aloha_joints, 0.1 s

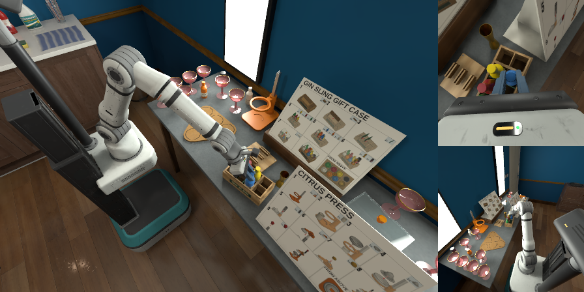R joints 62 26 102 14 19 -19, 381 -558 124, 32 -44 -84, -81 -58 -1, 20. Torso joints 400. Base. Camera 9 -796 857, 40 47 -79, 77 -64 0
[1.076, 0.458, 1.788, 0.241, 0.333, -0.331, 0.18, 0.400, 0.000, 0.000, 0.000]

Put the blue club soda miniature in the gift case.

[1.077, 0.464, 1.795, 0.251, 0.320, -0.343, 0.00, 0.400, 0.000, 0.000, 0.001]
